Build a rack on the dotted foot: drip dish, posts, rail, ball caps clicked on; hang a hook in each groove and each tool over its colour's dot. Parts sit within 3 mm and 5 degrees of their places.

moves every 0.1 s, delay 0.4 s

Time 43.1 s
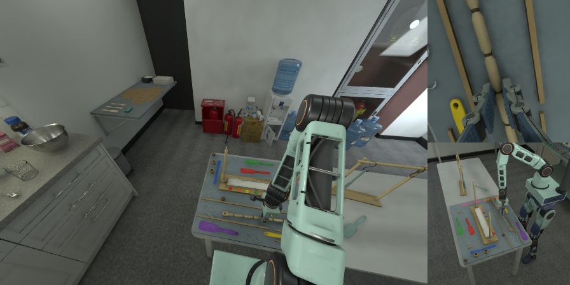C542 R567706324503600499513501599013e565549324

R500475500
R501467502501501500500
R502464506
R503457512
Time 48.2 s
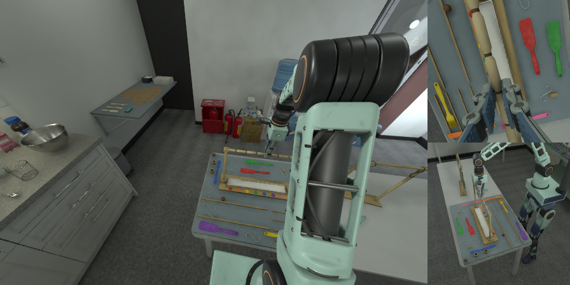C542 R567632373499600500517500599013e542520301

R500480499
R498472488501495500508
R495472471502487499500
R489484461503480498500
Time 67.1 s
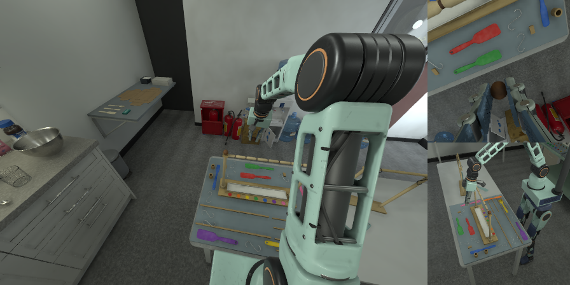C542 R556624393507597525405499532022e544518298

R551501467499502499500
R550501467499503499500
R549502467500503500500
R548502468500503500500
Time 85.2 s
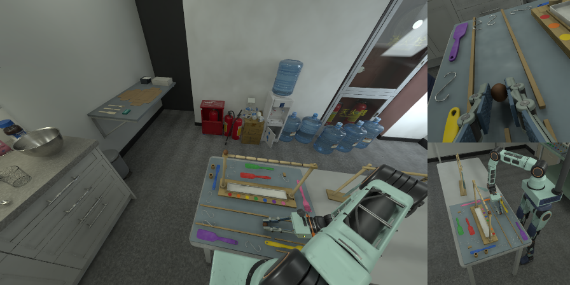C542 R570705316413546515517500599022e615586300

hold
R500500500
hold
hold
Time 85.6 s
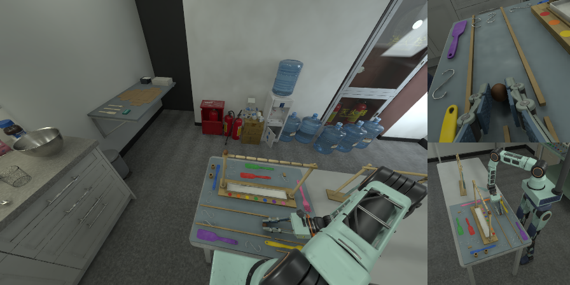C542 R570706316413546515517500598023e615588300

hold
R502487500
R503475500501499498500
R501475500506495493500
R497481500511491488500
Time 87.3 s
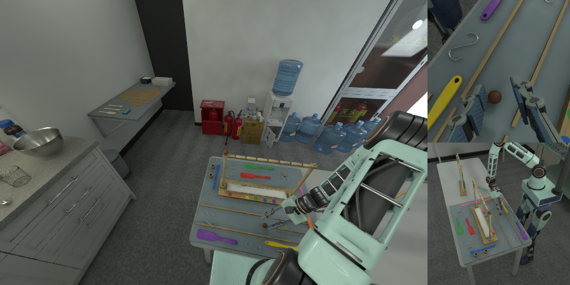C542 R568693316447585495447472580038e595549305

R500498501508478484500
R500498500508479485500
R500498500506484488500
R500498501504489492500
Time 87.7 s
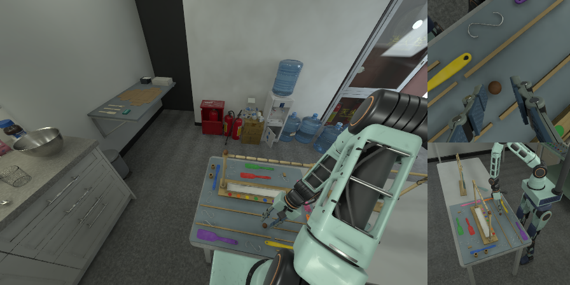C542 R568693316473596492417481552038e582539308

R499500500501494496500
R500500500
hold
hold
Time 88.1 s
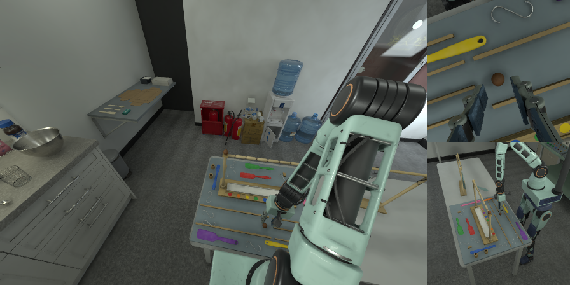C542 R568692316496600499403497522038e571535311

hold
hold
hold
R500512499
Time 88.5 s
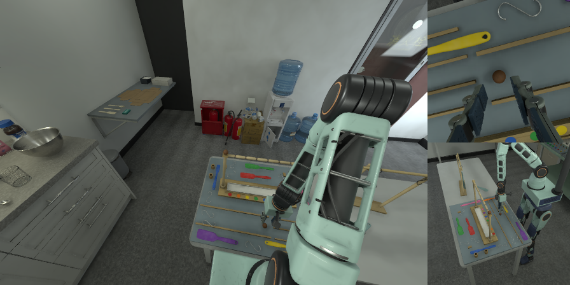C542 R568691316500600499401500517038e568534312

R499523499
R500525500
R500522500
R499518499
R499514500
R500508500
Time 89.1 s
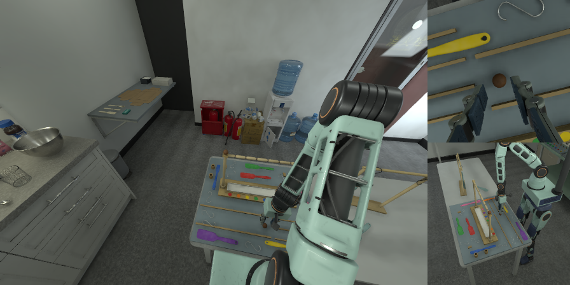C542 R568697315500600499402500517038e571539315

hold
hold
R500500500500500500462
R500500500
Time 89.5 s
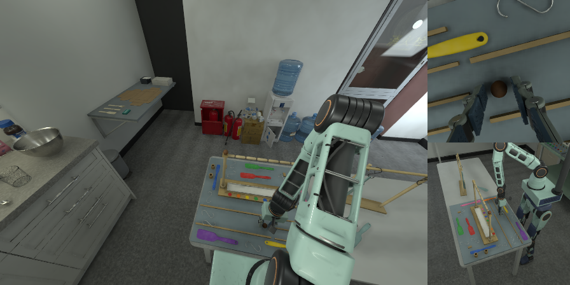C542 R567705315500600499402500517038e575548320

hold
hold
hold
hold
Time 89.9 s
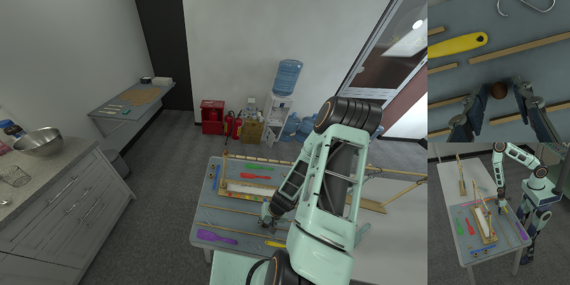C542 R568705315500600499402500517038e575548320

hold
hold
R500487501
R502473502
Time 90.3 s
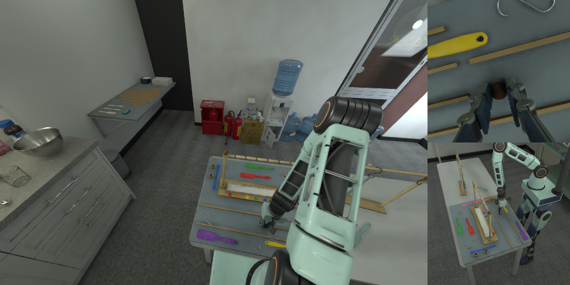C542 R568705315500600499402500517022e575548320

R508463504500502500500
R515457509500503500500
R521451513500503500500
R524448515500504500500
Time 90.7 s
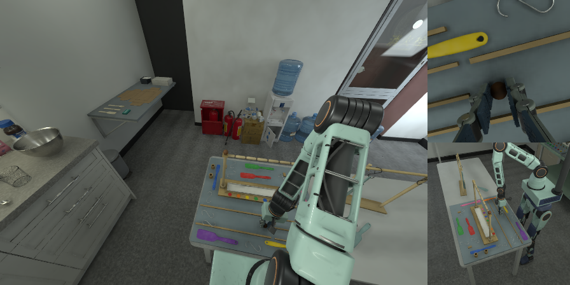C542 R567703315500600499402500517022e574546319

R524448516499504500500
R524447516499504500500
R525447516500504500500
R526447516500505499500
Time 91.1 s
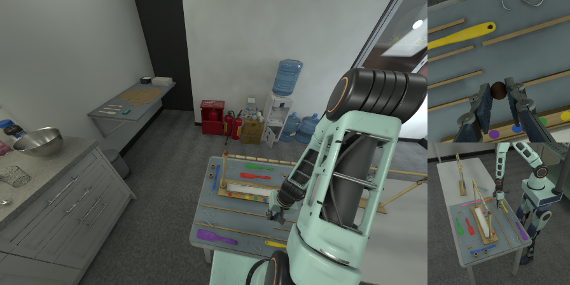C542 R573685319500600500402500521022e565528307

R525447516499505499500
R525447516499504500500
R525447516500504500500
R526448516500504500500
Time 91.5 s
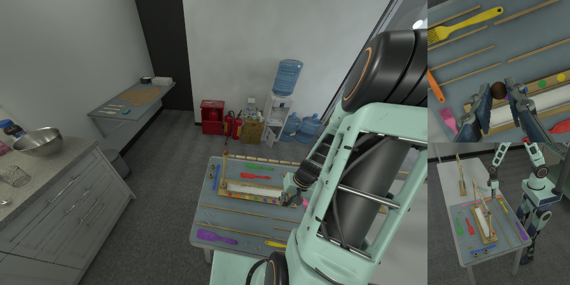C542 R584661326499600500404499527022e556516292

R528452521499504500500
R531458527499505500500
R534471535500505500500
R534483538500504499500
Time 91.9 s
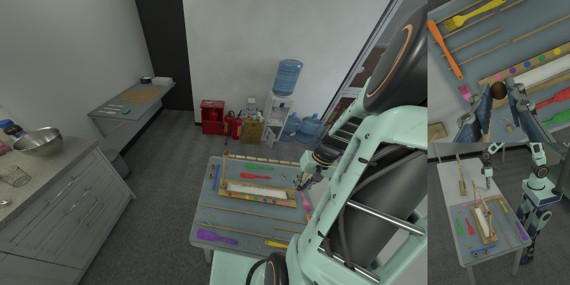C542 R594638333499600501406499533022e552511282

R528492533500503499500
R519497524
R509499511
hold
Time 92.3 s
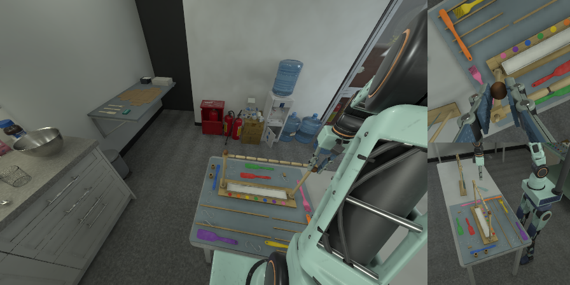C542 R607620345498600500408499539022e555513286

hold
hold
hold
hold
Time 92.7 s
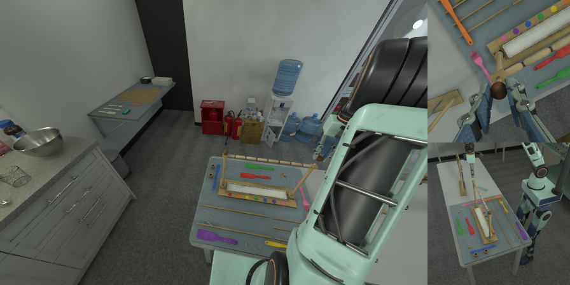C542 R615617355499600500409499542022e560519295

hold
R500506500e498502504
R500511500
R499513500
R500510499
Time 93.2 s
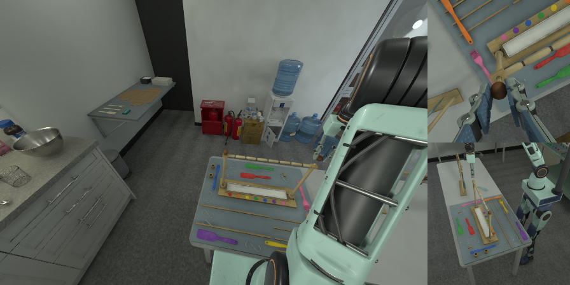C542 R616617355499600500409499542022e560519295

R500506499
hold
hold
hold
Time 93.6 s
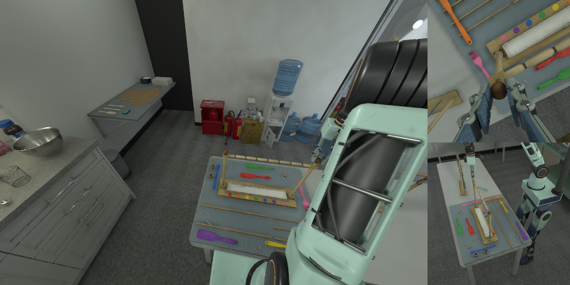C542 R615622355499600500409499542022e559519296

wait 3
R500503500
R500505500
R500507500
R500507501
R500506500
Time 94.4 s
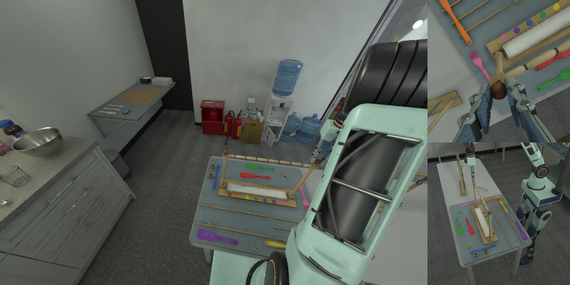C542 R615623355499600500409499542022e560520297

R500506500
hold
hold
R500500500
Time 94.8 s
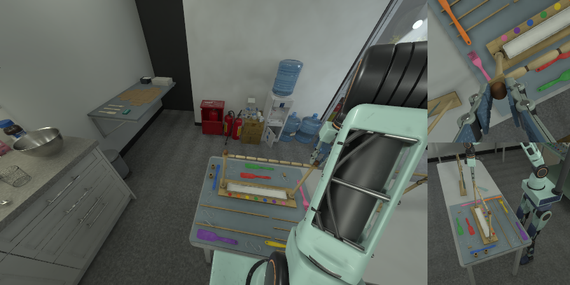C542 R615625355499600500409499542022e560520298

R500500500
hold
hold
R500501500500500500510
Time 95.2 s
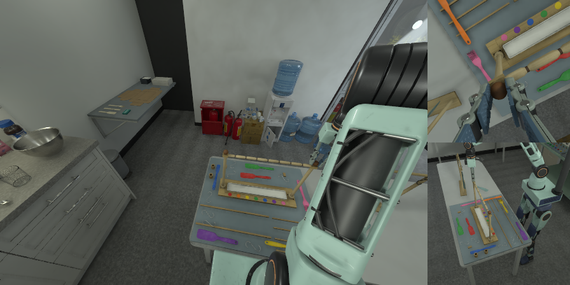C542 R616626355500600500409499542022e560521298

R500501500500500500508
hold
hold
R500497500
R500492500
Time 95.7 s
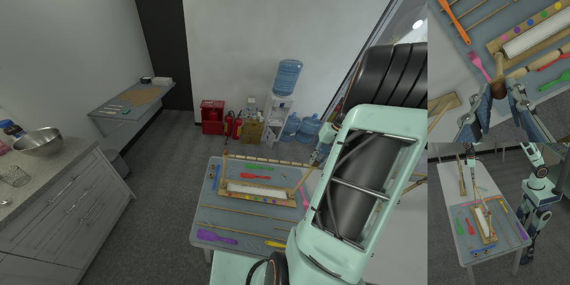C542 R616626355499600500409499542024e560521298

R500488500
R500489500
R500492500
R500496500
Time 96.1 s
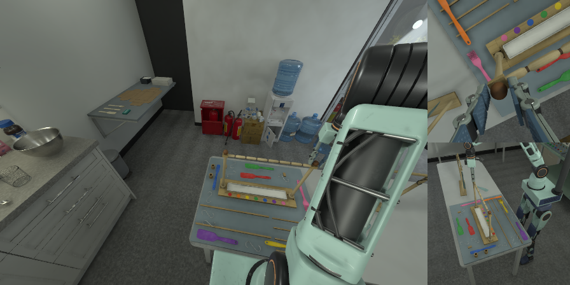C542 R615626355499600500409499542030e560520298

hold
hold
R500500500500500500470
hold
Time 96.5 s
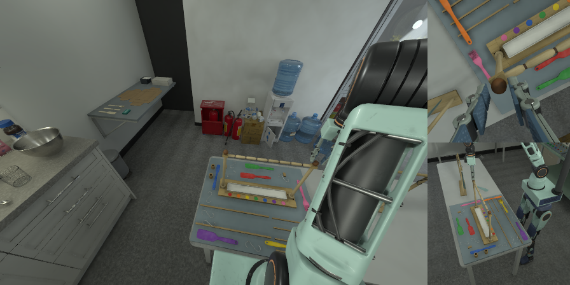C542 R615621355499600500409499542030e559519296

hold
hold
hold
hold
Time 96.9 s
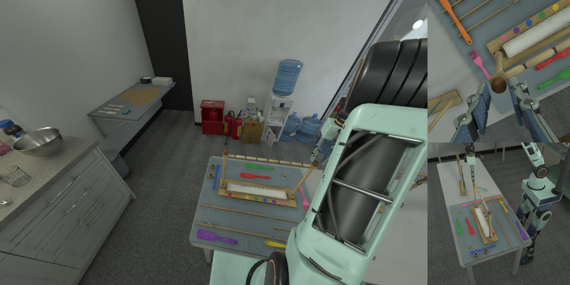C542 R615621355499600500409499542025e559519296

R500501500
R500504500
R500507500
R500508500
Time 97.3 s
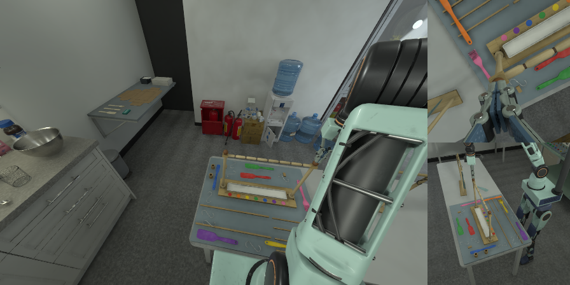C542 R615621355499600500409499542000e559519296

R500510500
R500512500
R500514500
hold
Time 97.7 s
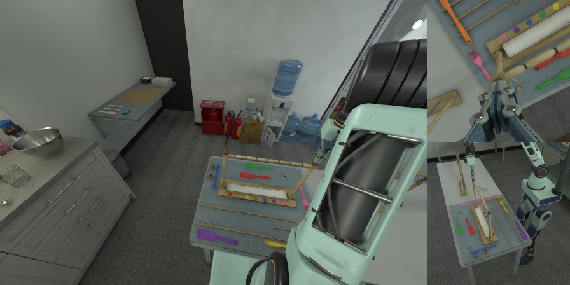C542 R616622355500600501409499542000e560520297

hold
R498496500
R494479502499497501529
R482470510500490500500
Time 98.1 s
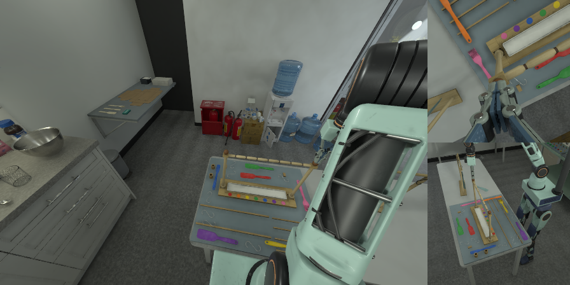C542 R616622356500600501409500542000e560520298

R467472516500482500500
R457476523499477500500
R454478525499475500500
R453479525499474500500
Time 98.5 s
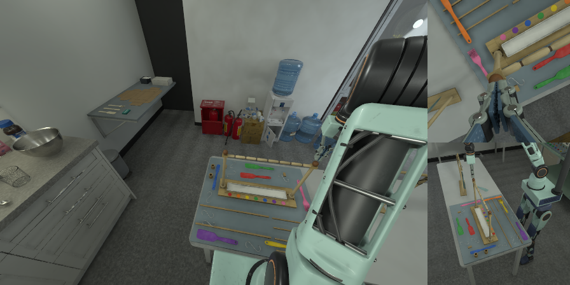C542 R614617356499600501408499538005e559519295

R452480525500474501500
R454489524500473501500
R458501522500472500500
R462517520500472500500
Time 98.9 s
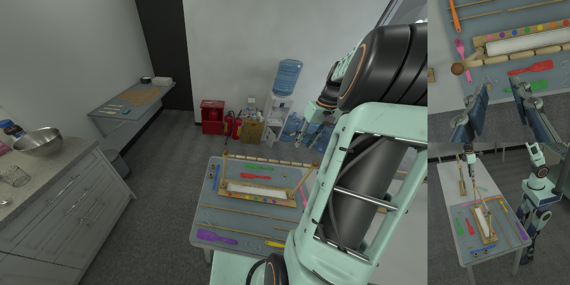C542 R595606366500600500400500504035e553516293

R467531518500473501500
R473543515500473501500
R477549513500474500500
R478552511500474500500
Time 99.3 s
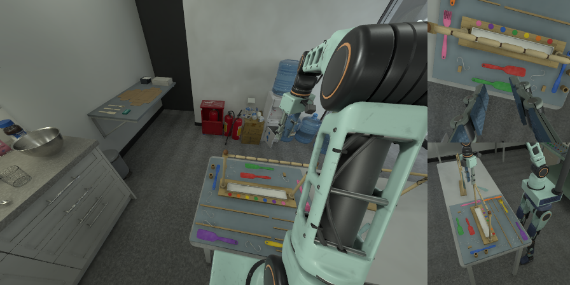C542 R576603376500600500407500462035e548516294

R478553511500474501500
R479552511500475501500
R479552512501475500500
R478552512501474500500
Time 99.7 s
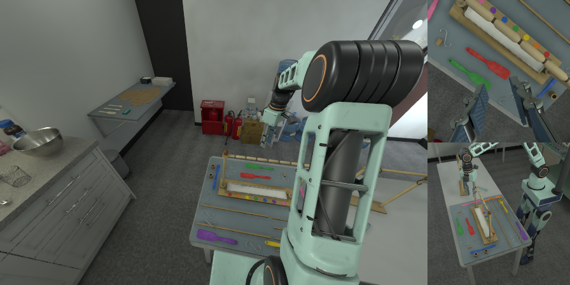C542 R564623382500600499430499429035e547521302

R478552511500475500500e496525525
R478552511500475500500e495528526
R478551512501475500500e497530525
R478551512501474501500e498533524
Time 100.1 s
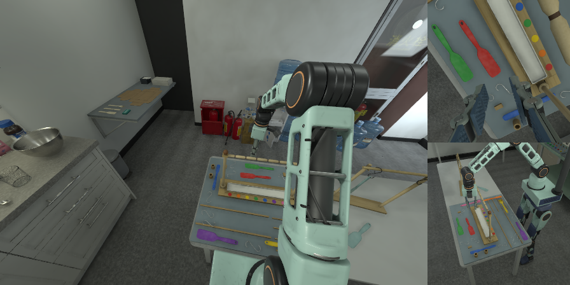C542 R554646387500600498463499407035e548529312

R479552511501474501500
R479550511500476500500
R481546510500478500500
R485535508501483500500
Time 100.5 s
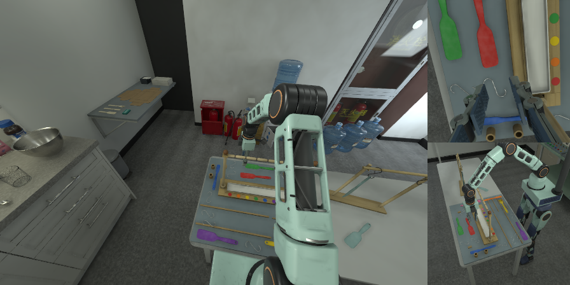C542 R544669392501600498502498400035e546542324

R491523505501488500500
R495511502
hold
R500500500501500500500
